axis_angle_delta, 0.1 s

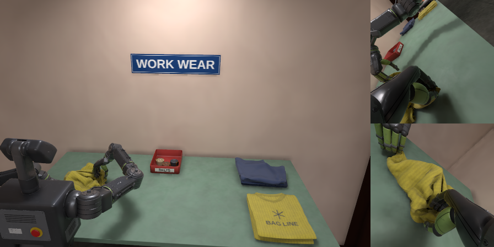R 570 -53 54, 0 1 -100, 10 99 1, 38, tips 15 20 124, 21 74 125, 4 73 125, -12 74 122, -27 76 109. L 333 93 48, -1 1 -100, -26 97 1, 0, tips 15 -37 125, 21 -53 126, 2 -49 125, -12 -47 122, -28 -49 110. Base. Camera -830 -663 994, 93 6 -37, 6 -100 0

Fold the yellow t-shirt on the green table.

right position: 0.0 0.0 -1.6; rotation: -0.23 -0.43 0.87 0.3; gripper: 3.9; thumb: 0.0 0.0 0.0; middle: 0.0 0.0 0.0; ring: 0.0 0.0 0.0; little: 0.0 0.0 0.0
left position: 0.0 0.0 0.0; rotation: 0.89 -0.14 0.44 0.1; thumb: 0.4 -3.4 -1.6; index: -0.2 2.0 -0.9; middle: 0.3 0.9 -0.5; ring: 0.0 0.0 0.0; little: 0.0 -0.1 0.0
base: 0.0 0.0 0.0
